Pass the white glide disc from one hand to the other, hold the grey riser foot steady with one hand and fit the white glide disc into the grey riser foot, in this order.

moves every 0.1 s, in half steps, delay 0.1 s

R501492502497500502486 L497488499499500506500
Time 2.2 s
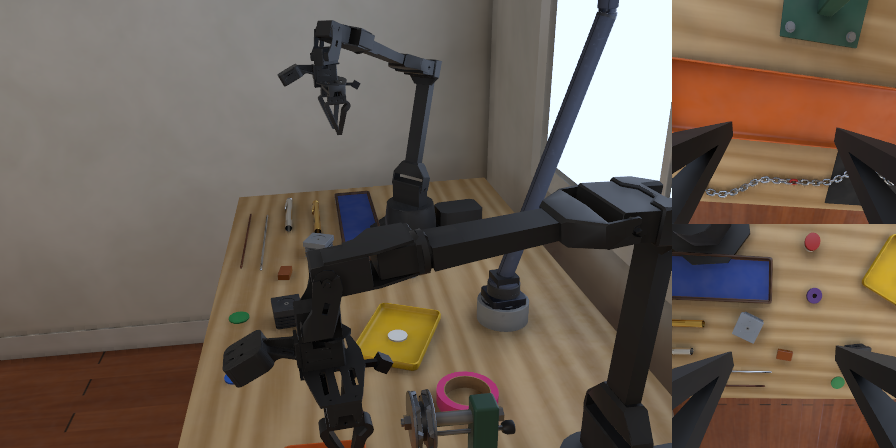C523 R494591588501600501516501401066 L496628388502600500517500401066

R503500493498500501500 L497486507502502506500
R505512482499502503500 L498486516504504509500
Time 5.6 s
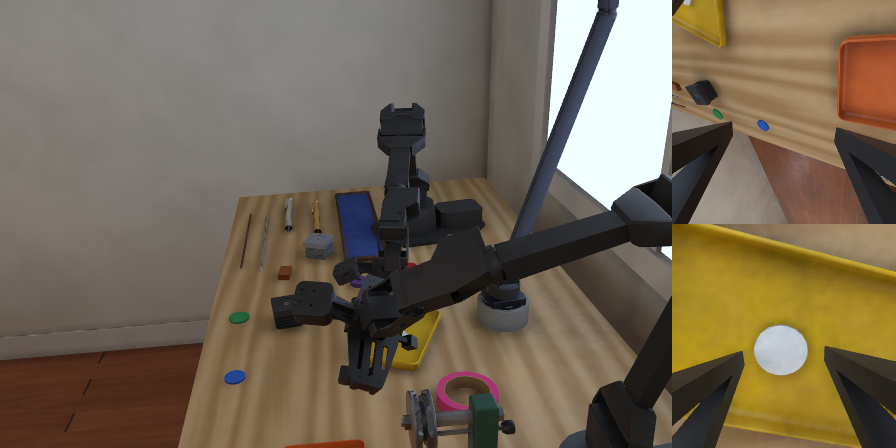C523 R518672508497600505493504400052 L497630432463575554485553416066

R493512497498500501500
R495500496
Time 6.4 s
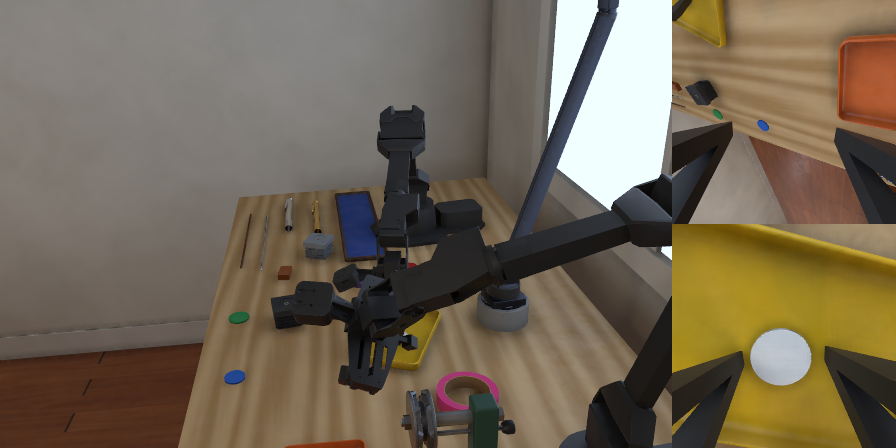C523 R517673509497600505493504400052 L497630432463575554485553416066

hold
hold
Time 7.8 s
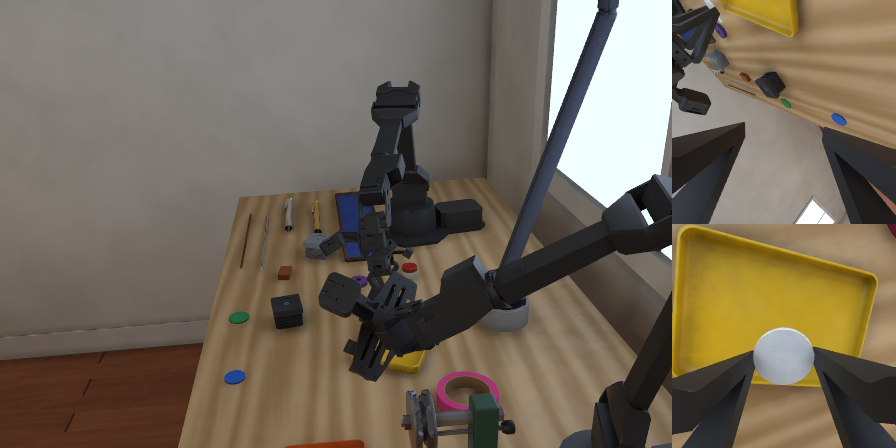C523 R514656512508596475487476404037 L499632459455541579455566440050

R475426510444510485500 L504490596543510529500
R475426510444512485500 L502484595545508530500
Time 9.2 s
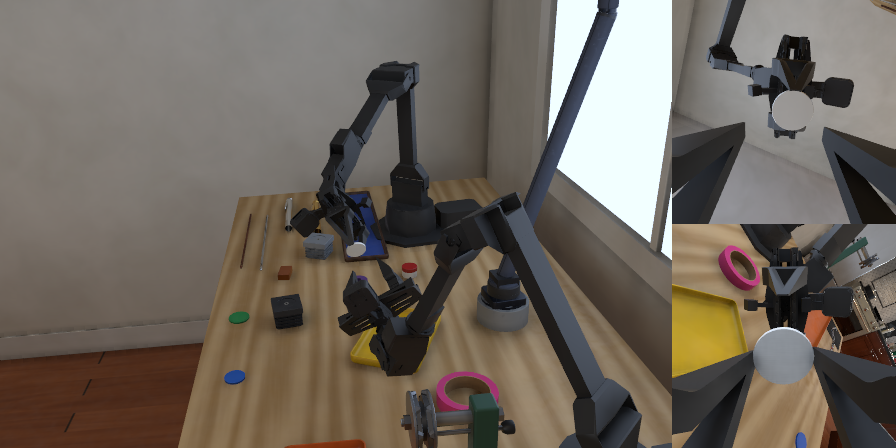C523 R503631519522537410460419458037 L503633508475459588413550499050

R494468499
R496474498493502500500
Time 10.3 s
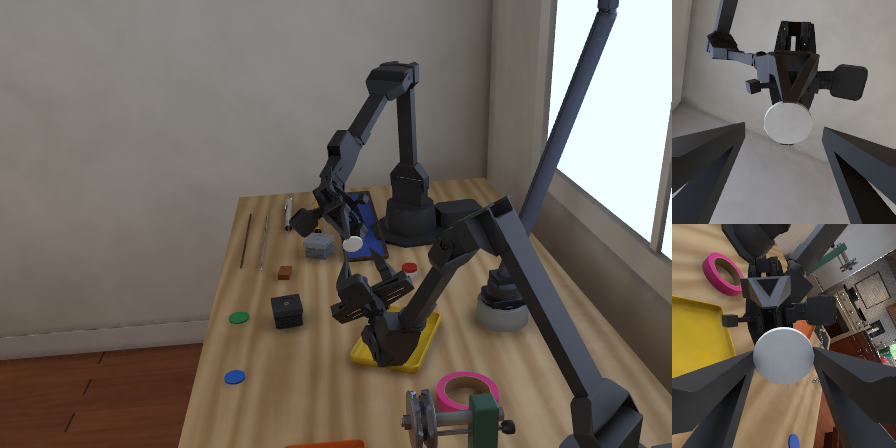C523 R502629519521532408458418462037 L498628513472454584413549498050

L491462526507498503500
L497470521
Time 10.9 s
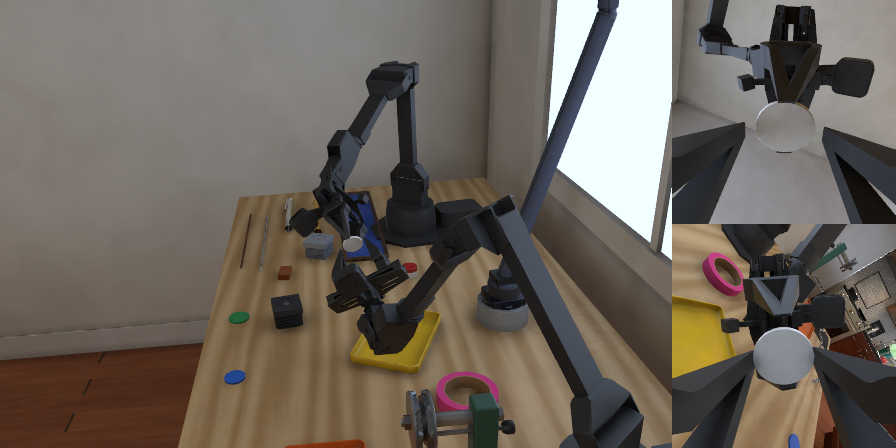C523 R502629519521532408458418462037 L497626516471453584413549497050

hold
hold
L498472501
L498468501
L500468500506500506500
L500470500
hold
L500470500506500506500
L500470500
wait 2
L501468502
L499466503
L499468503
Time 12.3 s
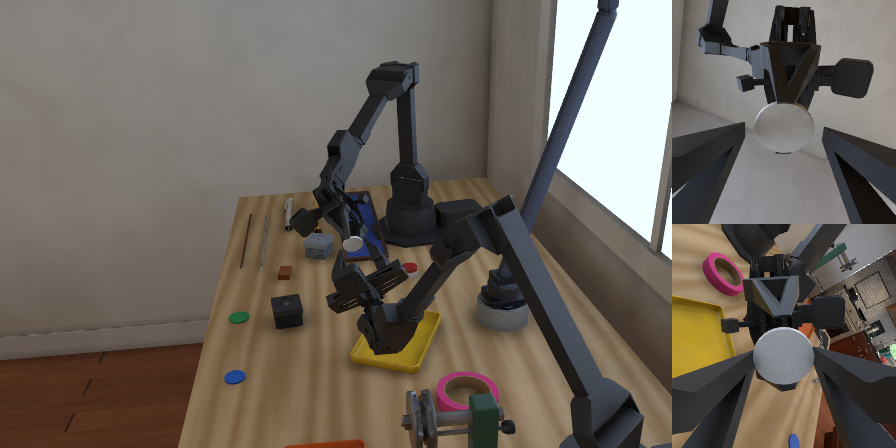C523 R502629519521532408458418462037 L497627516471454584413550497050

L501468502
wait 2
L501466502507500507500
L499464503
L501462504507500510500
L501462504
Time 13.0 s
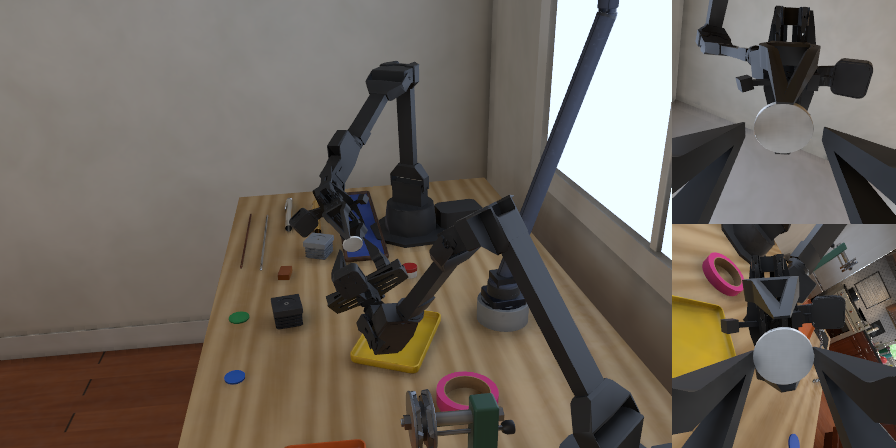C523 R502629519521532408458418462037 L497626516471453584413549497050

L501466504
L501470502506502506500
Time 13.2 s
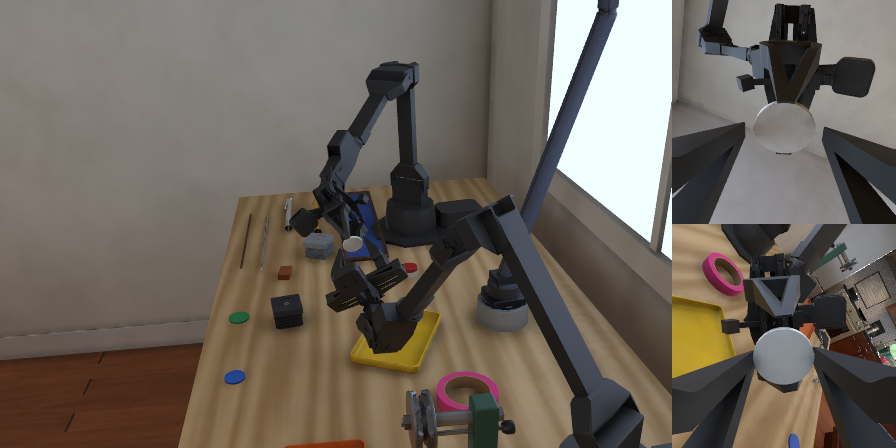C523 R502629519521532408458418462037 L497626517472453584413548498050

hold
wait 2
L497470499506500506485
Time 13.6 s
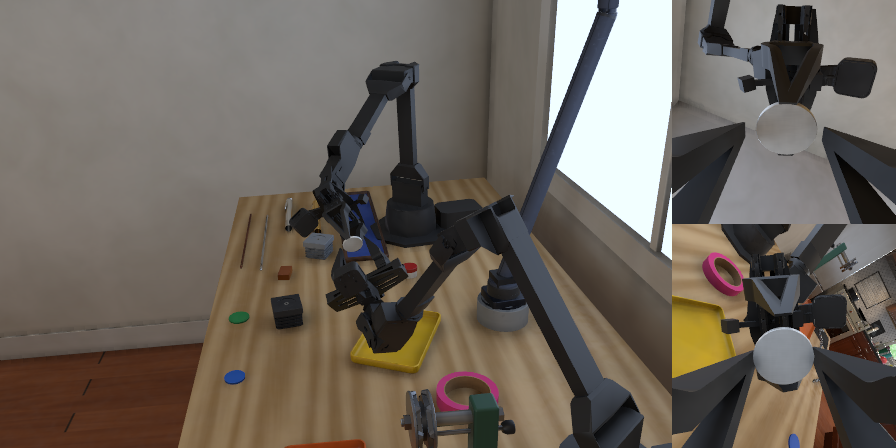C523 R502629519521532408458418462037 L497626517472453584412548498050

hold
hold
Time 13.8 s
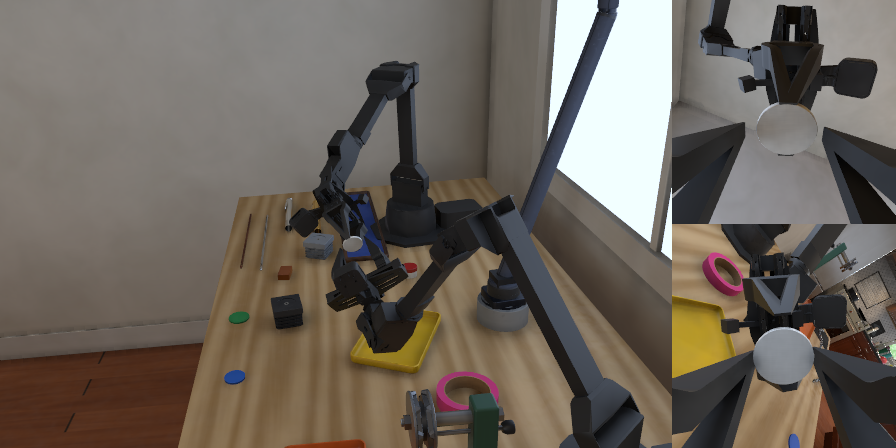C523 R502629519521532408458418462037 L497626517472453584412548498042

L500470500
L500470500506500506495
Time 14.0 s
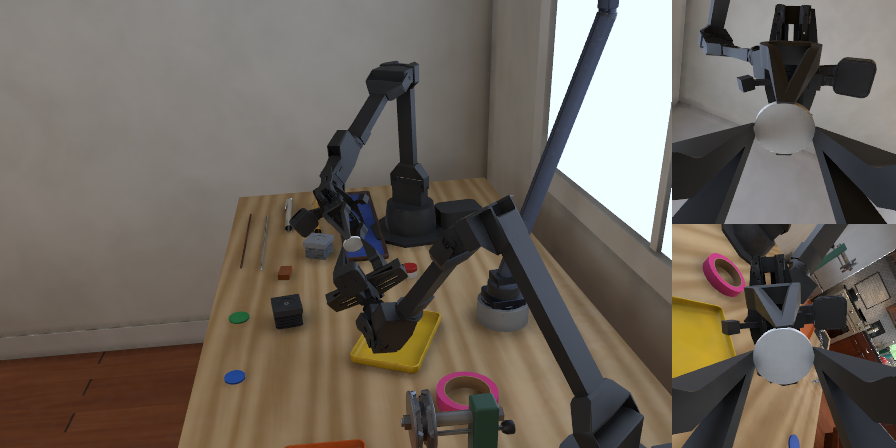C523 R503629519521532408458418462037 L497626517472453584412548498038

hold
R497480499496502501510
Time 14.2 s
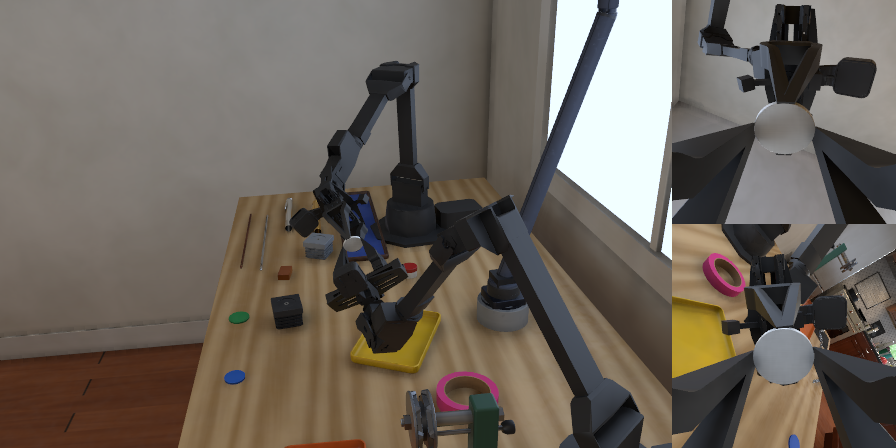C523 R503629519521532408458418462037 L497626517472453584412548498037

R497480499496502501509
hold
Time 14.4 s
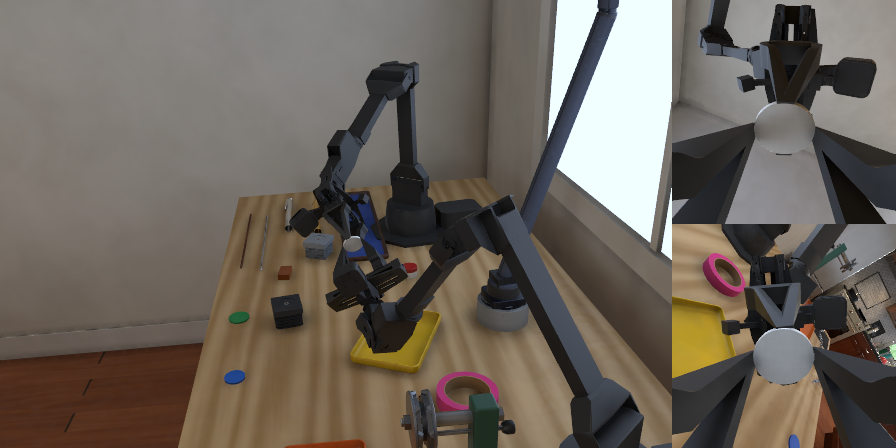C523 R503629519521532408458418462045 L497626517472453584412548498037

R497480499
R497480502496500501520 L499472498
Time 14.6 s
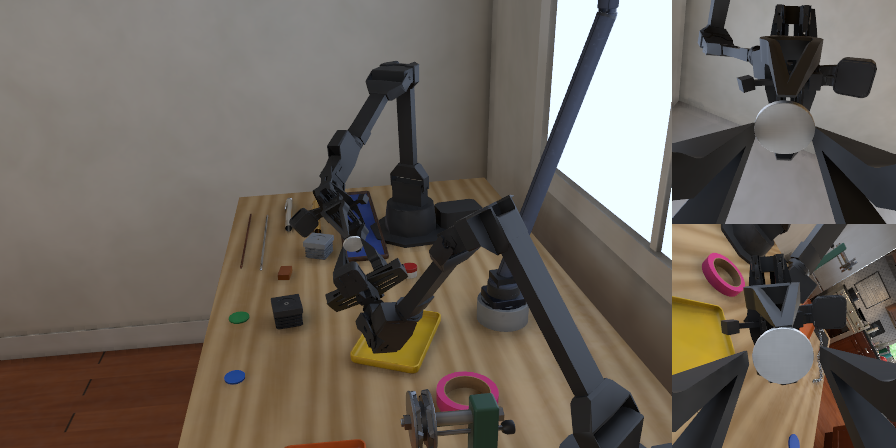C523 R502629519521532408458418462046 L497626517472453584412548498037

R497478509 L502472489
R497478524 L504474481503498505500
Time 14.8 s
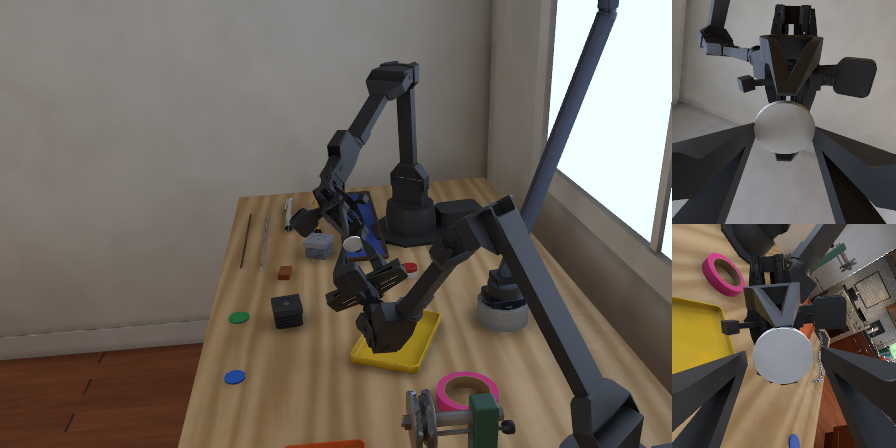C523 R503629519522532408458418462057 L497626517472453584412548498037

R491476547497504499500 L502482477492500506500
R485476571499508496500 L497486481480504506500
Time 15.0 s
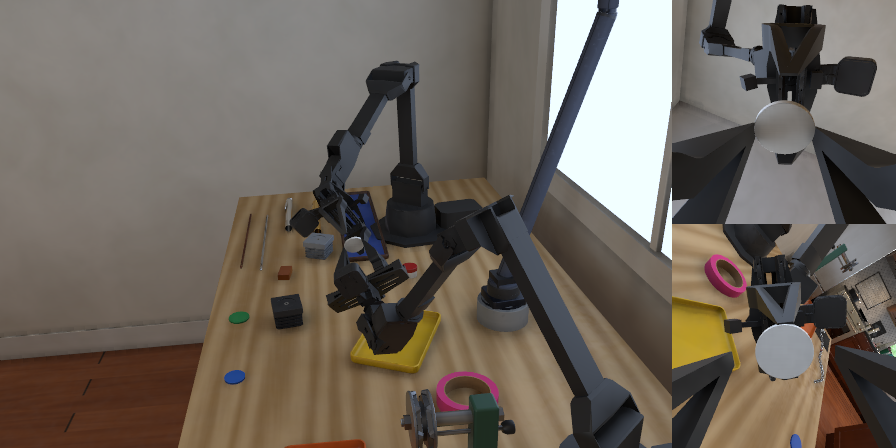C523 R503629521522532408457418461066 L498627516472454585413548498037

R476484586502518489500 L492484488468506507500
R473498596507528481500 L489482495462508508500
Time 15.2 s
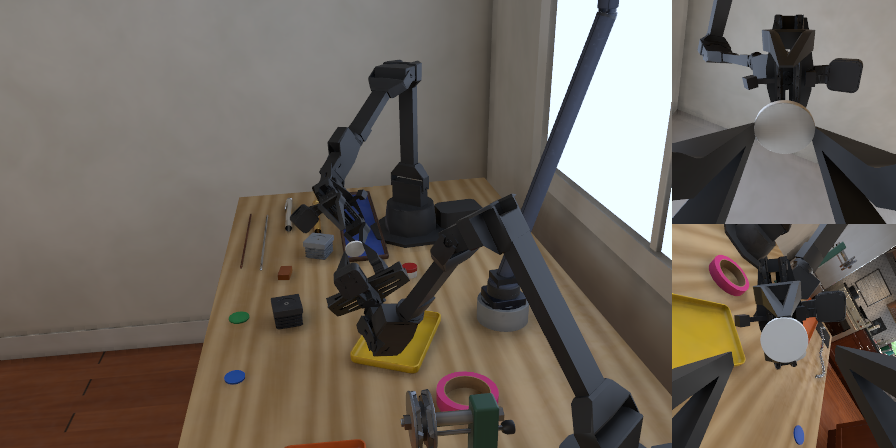C523 R501629527520533408454420462066 L497628515474462589412547495037

R474512597510534476500 L489478502458508509500
R478520597512536475500 L490472507459510511500
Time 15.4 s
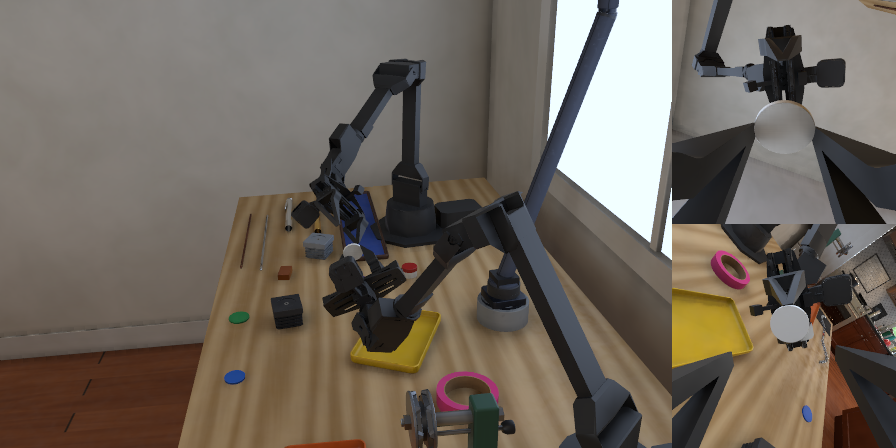C523 R499630535514535407445425463066 L496630515477473593412546491037

R477522595512536475500 L488472508457510512500
R477522595511536473500 L487468509458510513500
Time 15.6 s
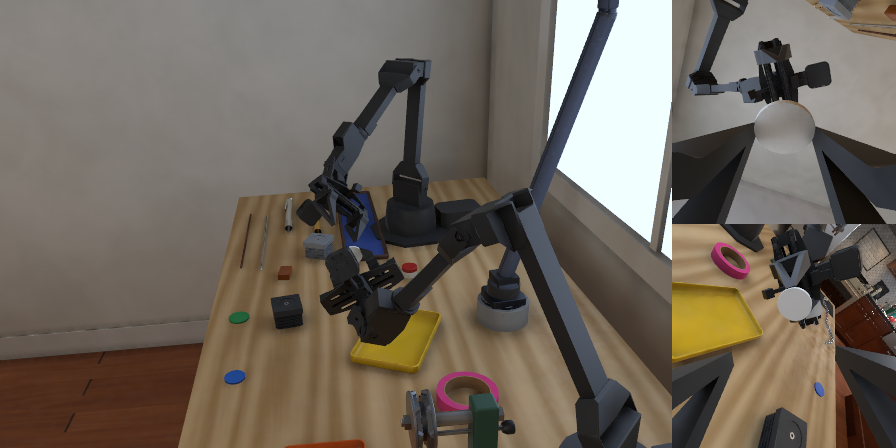C523 R498633542508538408436431466066 L496631516480485597411544488037

R477522595513536472500 L486470507458508513500
R478524597513536472500 L487472506458508513500
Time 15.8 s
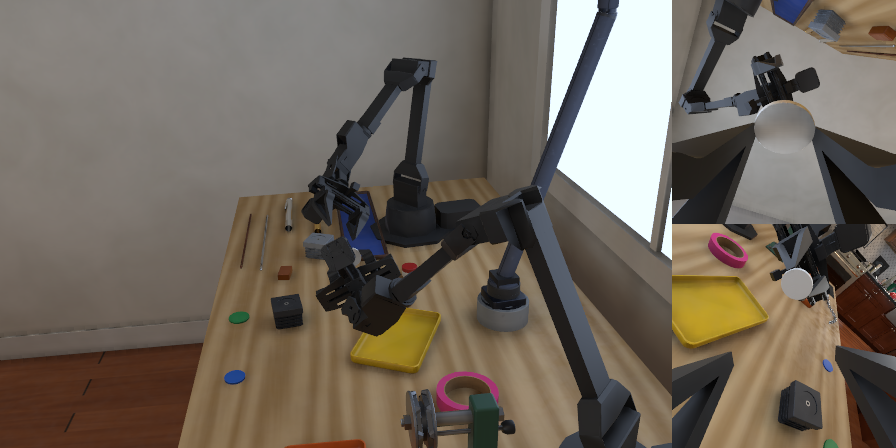C523 R496636550502541409427438470066 L496632516483498599410542486037

R480526595514536474500 L490472507458510513500
R480528595514536474500 L494472509457512515500
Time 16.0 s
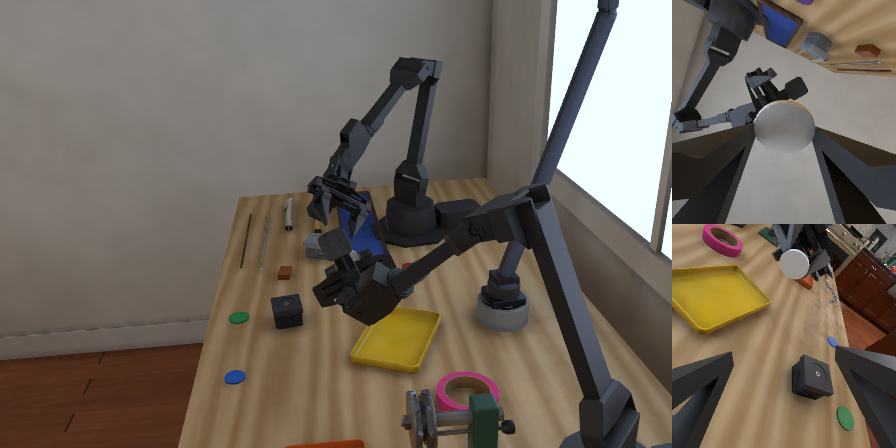C523 R495638557497545411419446475066 L495634517486511598410539483037

R482528594514536474500 L495470511457512515500
R481530597514536471500 L495472511455512516500
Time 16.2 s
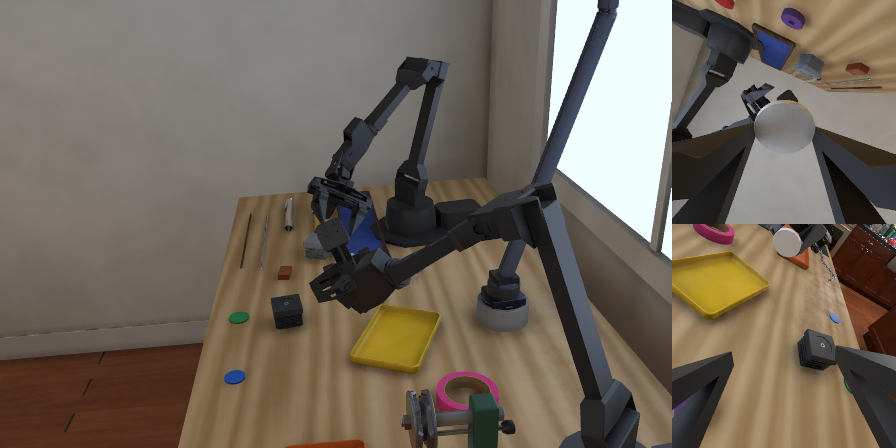C523 R493641564492549413413454481066 L495635518490524597409537481037

R481530597514534471500 L495480511455512516500
R479532601514534471500 L496490512455512516500
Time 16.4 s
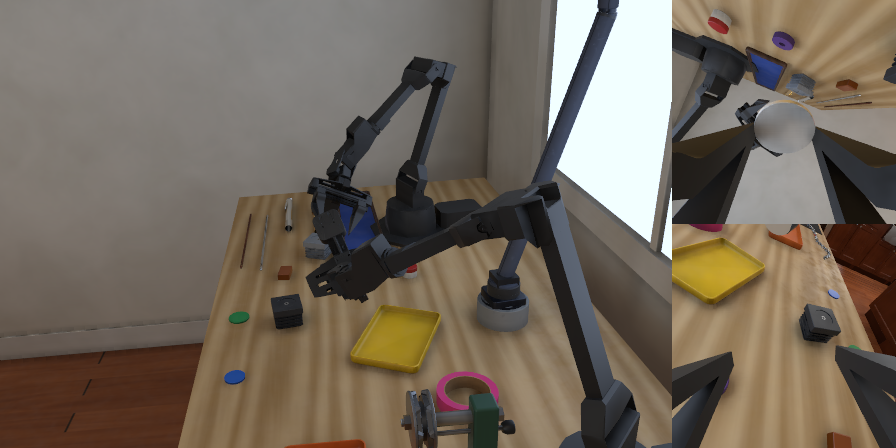C523 R492644572489554417408463489066 L495637518492537593408533479037

R478532599515534473500 L496490512455514516500
R478532599515536473500 L496490512454514514500
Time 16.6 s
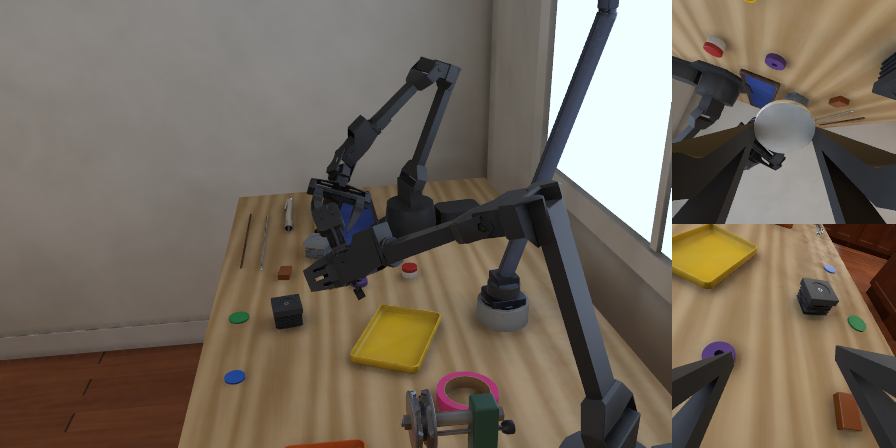C523 R490647580486559420404471496066 L495638518494549587407529478037

R475532599515536473500 L494492509454516514500
R473534600514536471500 L493496507454516514500
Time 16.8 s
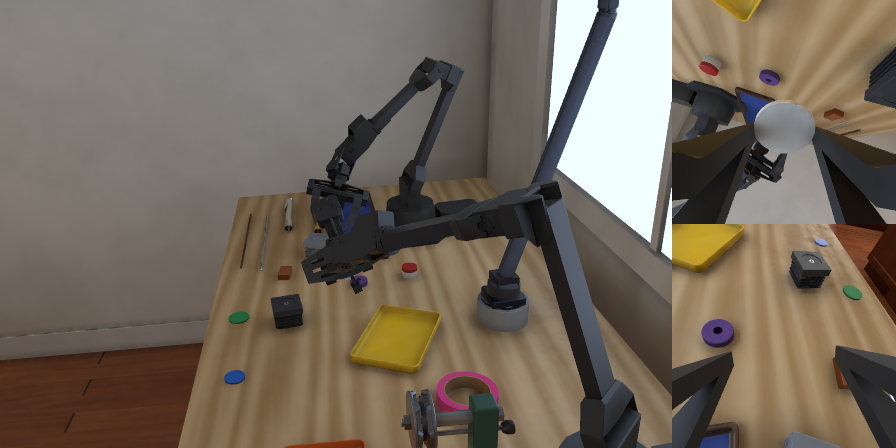C523 R488650588483563425402479505066 L495639518496560580406525477037

R474534602514534471500 L492496506454516514500
R476534601514534471500 L489496505453514512500
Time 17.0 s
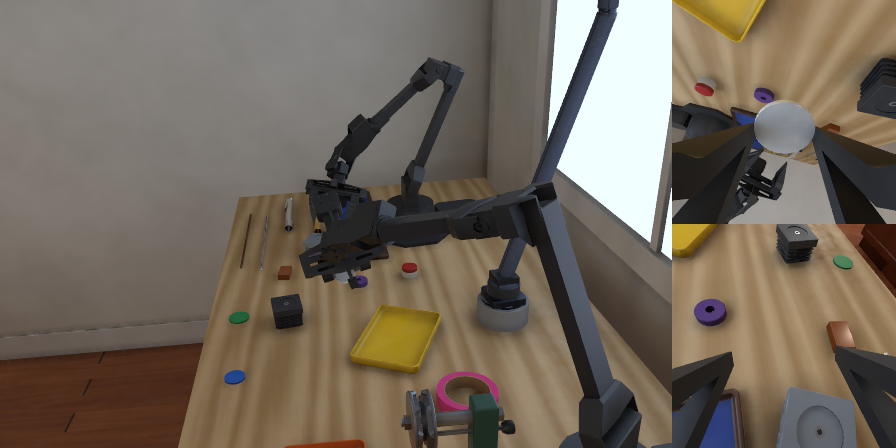C523 R487653595481568429402487514066 L494640518498570572405520478037

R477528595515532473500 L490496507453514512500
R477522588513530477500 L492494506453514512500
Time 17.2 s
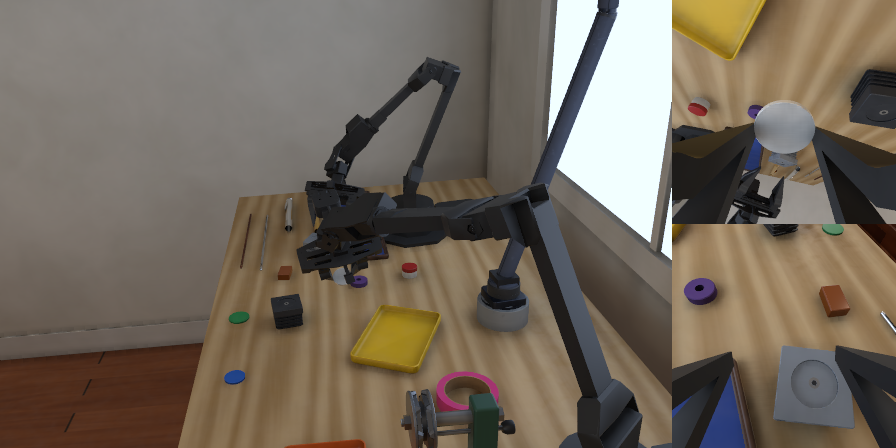C523 R486656603481572433403495522066 L494642518499579561404516478037

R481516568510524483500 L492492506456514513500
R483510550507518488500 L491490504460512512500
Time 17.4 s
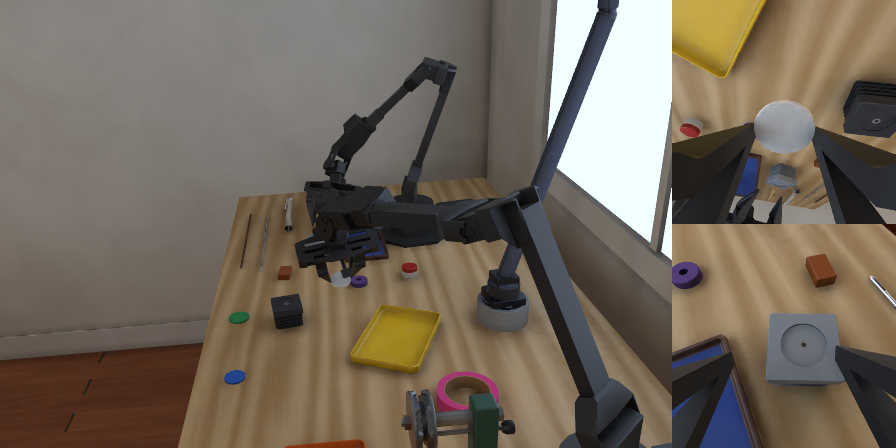C523 R485659609481576437404500529066 L493643518500587550403511480037

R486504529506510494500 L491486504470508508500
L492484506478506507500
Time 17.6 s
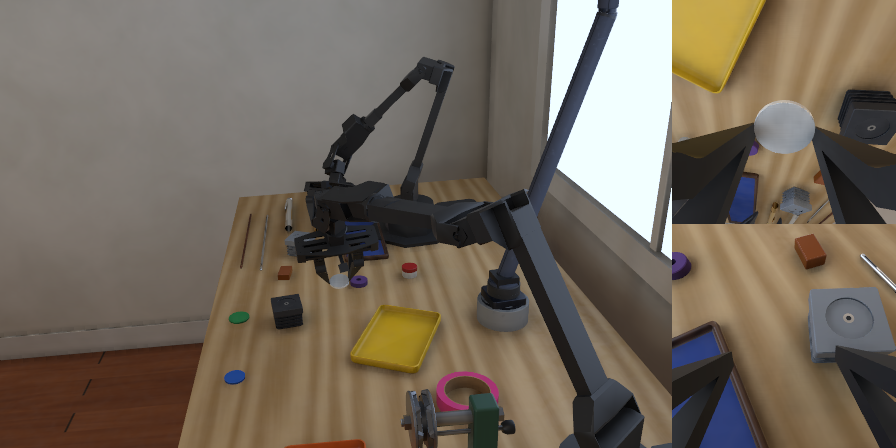C523 R485660612481577439405503533066 L493645518499592540402507482037

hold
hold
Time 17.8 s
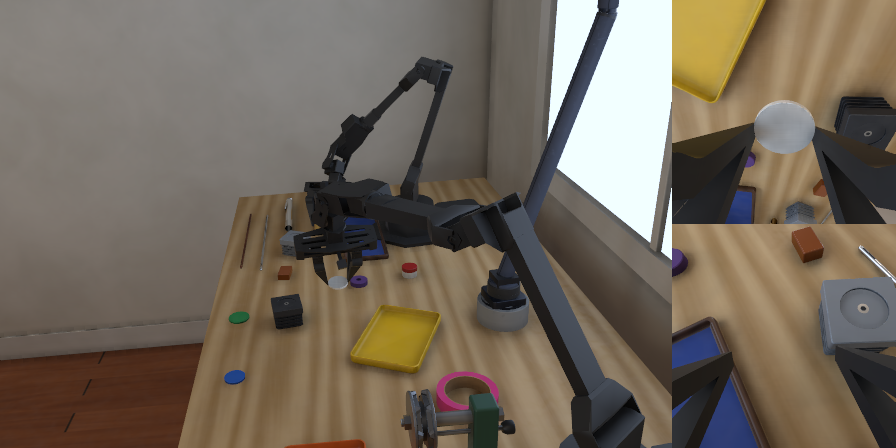C523 R485660612482578440406503533066 L492645517499594535402506483037

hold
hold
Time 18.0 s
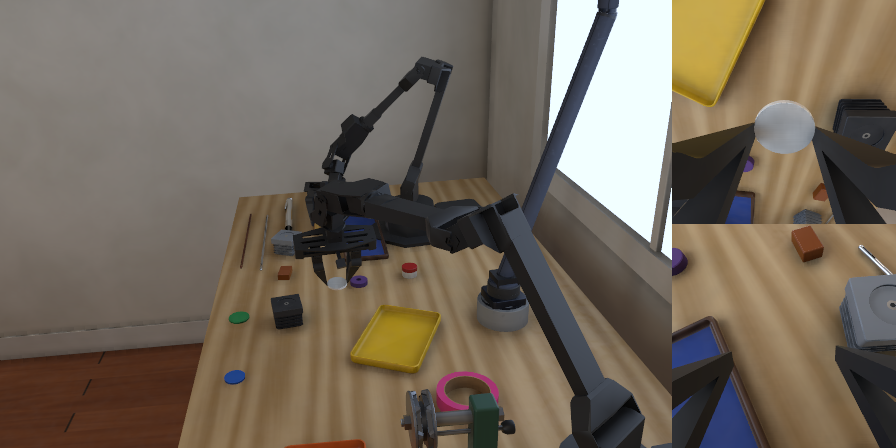C523 R485660612482578440406503533066 L492645517499594534402505483037

R480490509
R467488512501502502500
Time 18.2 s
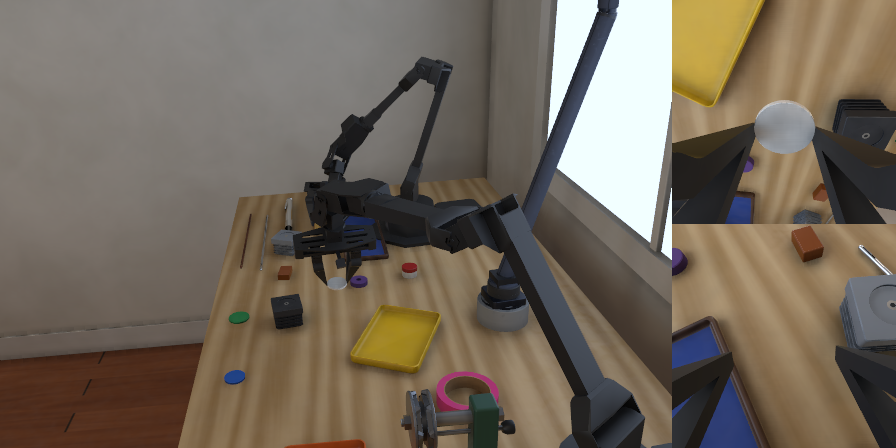C523 R484660612482578440406503533066 L492645517499594534402505483037

R442484522503502501500
R417482531504502502500
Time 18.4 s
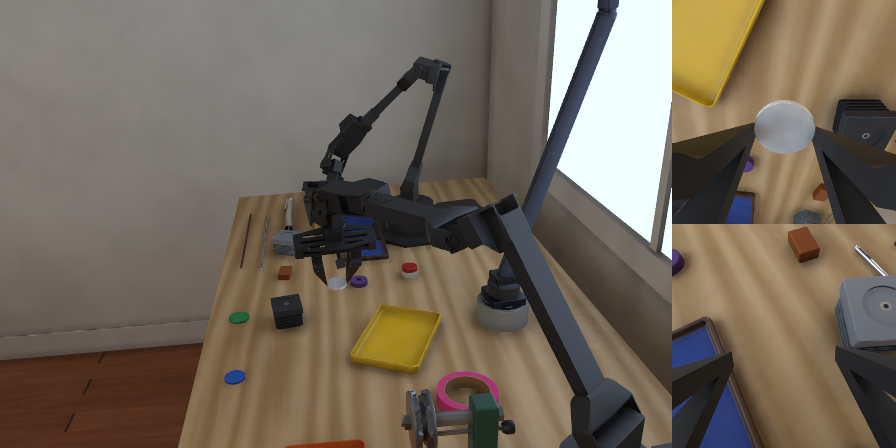C523 R482659613482578440406504533066 L492645517499594534402505483037

R399484536504502502500
R394490540505502504500
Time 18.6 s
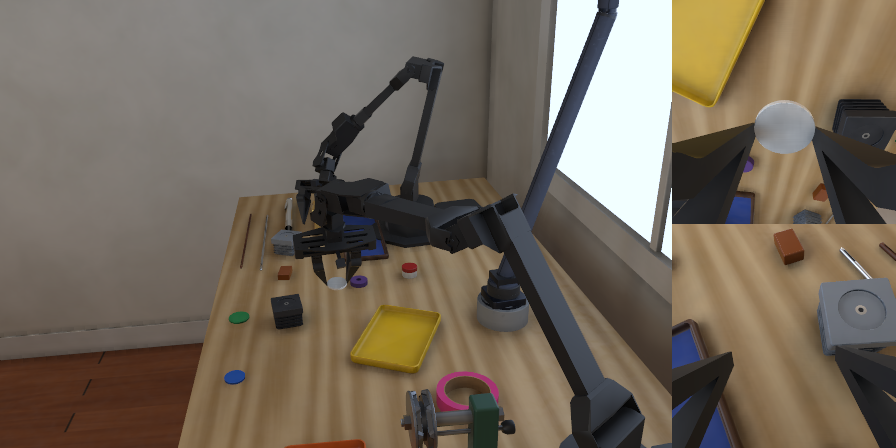C523 R475658616482579441406503533066 L492645517499594534402505483037

R408494535
R429496526
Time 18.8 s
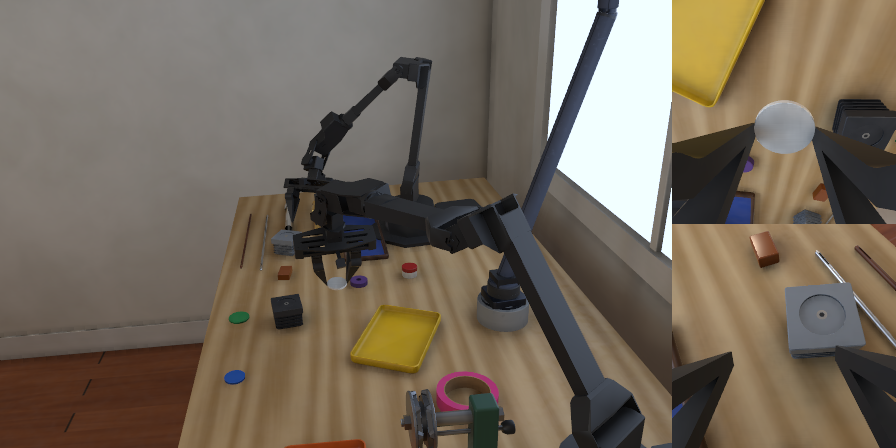C523 R468659618482579442406503533066 L492645517499594534402505483037

R453494517
hold
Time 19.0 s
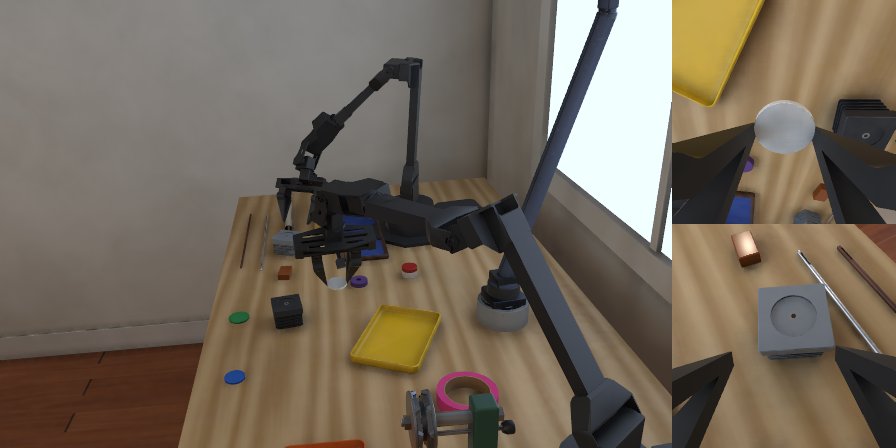C523 R464659619482580442406503533066 L492645517499594534402505483037

hold
hold
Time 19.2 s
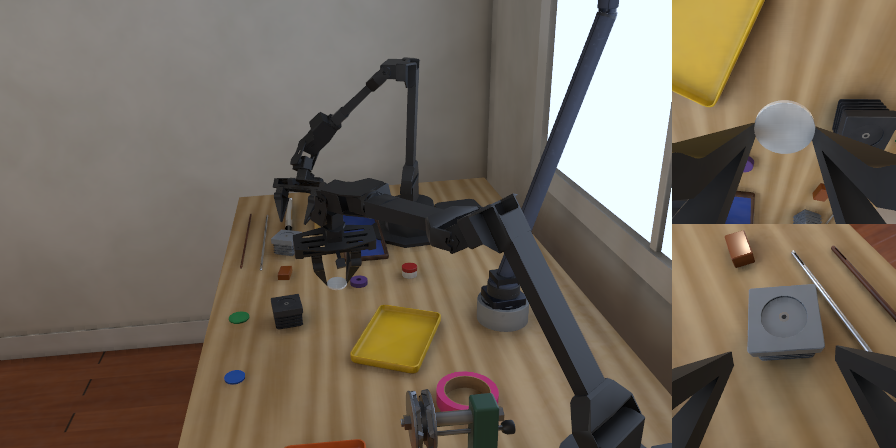C523 R464659620482580442406503533066 L492645517499594534402505483037

R493500500501500502500
R497510495500498500500
R496522491
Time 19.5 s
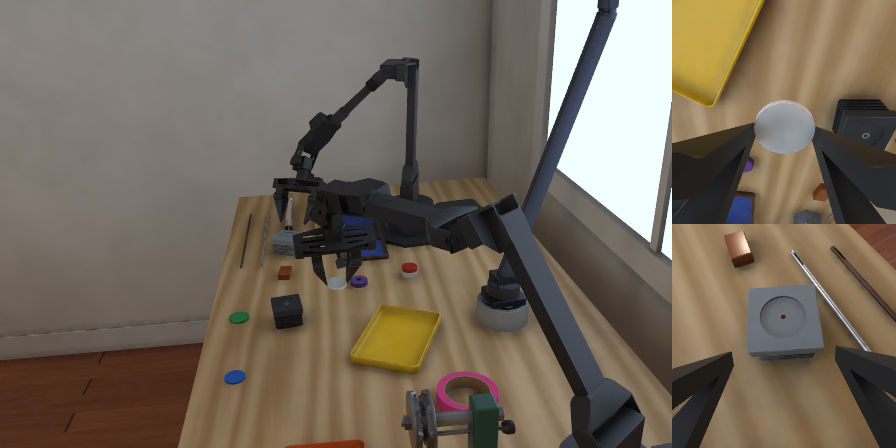C523 R464659620482580442406503533066 L492645517499594534402505483037

R494530484499496503500
R491532480
